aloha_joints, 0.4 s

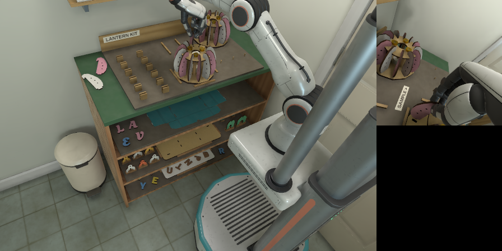R joints -16 49 51 -80 128 76, 716 46 1041, -2 -6 -100, -28 -96 7, 0, tips 22 56 176, 34 77 178, 9 77 178, -15 61 80, -32 60 72. Torso joints 530. Base. Camera -261 678 1699, 54 -37 -75, -49 -87 7
[-0.281, 0.848, 0.892, -1.401, 2.238, 1.323, 0.00, 0.022, 0.056, 0.176, 0.034, 0.077, 0.178, 0.009, 0.077, 0.178, -0.015, 0.061, 0.080, -0.032, 0.060, 0.072, 0.530, 0.000, 0.000, 0.000]

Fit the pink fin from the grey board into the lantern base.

[-0.286, 0.832, 0.942, -1.370, 2.197, 1.371, 0.00, 0.025, 0.089, 0.161, 0.029, 0.059, 0.171, 0.008, 0.060, 0.169, -0.015, 0.061, 0.079, -0.030, 0.059, 0.073, 0.530, 0.000, 0.000, 0.000]
